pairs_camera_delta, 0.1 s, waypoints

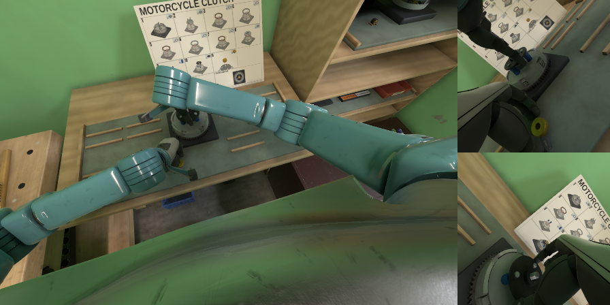R -132 -131 558, 12 40 91, -29 -86 42, 47, tips 15 5 124, 15 91 126, 7 44 63. L -159 30 549, 0 46 89, 12 88 -46, 39, tips 15 -20 124, 24 -74 125, 7 -74 125. Base. Camera 530, 0 -46 -89

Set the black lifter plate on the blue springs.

R: position x=+0 y=+0 z=+0 grip=-1 thumb thumb_x=-1 thumb_y=-1 thumb_z=+0 index index_x=+0 index_y=+0 index_z=+0 middle middle_x=+0 middle_y=+0 middle_z=+0 | L: position x=+0 y=-1 z=-1 rotation rx=+0.3 ry=-0.1 rz=+0.0 grip=-10 thumb thumb_x=+0 thumb_y=-5 thumb_z=+0 index index_x=+0 index_y=+5 index_z=+0 middle middle_x=+0 middle_y=+4 middle_z=+0 | base forward=+0 left=+0 turn_left=+0.0
